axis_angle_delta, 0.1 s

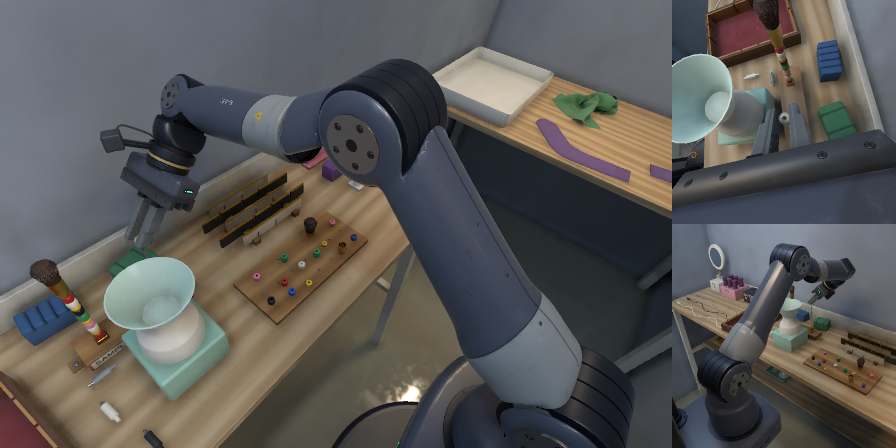R 667 109 192, 1 66 -75, 100 0 1, 15. Base. Camera 225 267 659, 33 -59 -73, -82 -56 8

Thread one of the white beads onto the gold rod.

position: 0.0 0.2 -0.8; rotation: 0.94 0.24 -0.25 0.1; gripper: 0.9
base: 0.0 0.0 0.0
